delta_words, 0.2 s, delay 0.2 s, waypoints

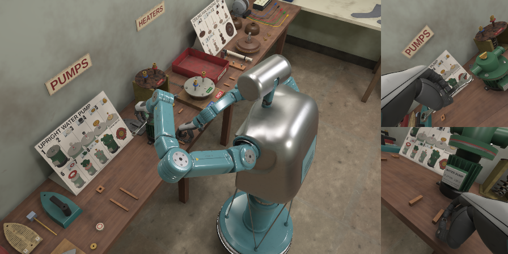R -41 1350 1114, -15 92 -36, -92 0 40, 2, tips 18 34 106, 19 58 108, 6 43 67. L -194 1015 960, -4 100 3, 86 5 -51, 8, tips 16 -35 124, 24 -58 125, 6 -58 125. Base. Camera 1347, 0 74 67, 100 0 0

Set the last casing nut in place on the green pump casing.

R left 1 up 18 away 10 tipaway 0 close 1t500505497i500494497m500500497 L away 1 close 8t502480492i498511496m499511495 B500500500
